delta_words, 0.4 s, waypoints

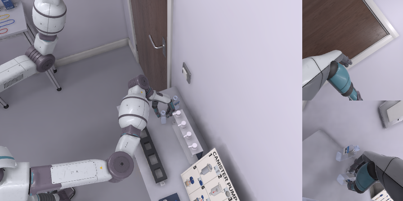R 1 1383 732, 4 90 -43, 100 0 10, 27, tips 21 34 154, 34 81 155, 9 81 155. L -186 688 975, 86 0 -52, -52 2 -86, 119, tips 21 14 152, 30 -130 154, 6 -130 154. Camera 1458, -4 86 51, 100 5 0

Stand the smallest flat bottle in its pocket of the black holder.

R left 20 up 40 near 30 close 17t504530489i498483495m499485494 L right 1 down 1 tipaway 0t500500500
